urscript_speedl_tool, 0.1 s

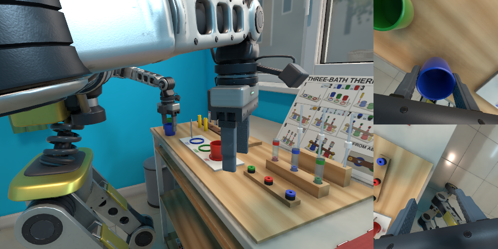R 78 152 342, 0 100 0, -48 0 -88, 68. L -97 281 983, 0 100 0, 72 0 -69, 54. Base. Camera 325, -1 26 96, 100 5 0

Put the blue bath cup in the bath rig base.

speedl(in_tool([0.000, 0.000, 0.000, 0.00, 0.00, 0.00]), a=5) # right
rq_move(97) # right
speedl(in_tool([-0.001, 0.028, -0.079, 0.00, 0.00, 0.00]), a=5) # left
rq_move(141) # left
set_base([0.000, 0.000, 0.00])
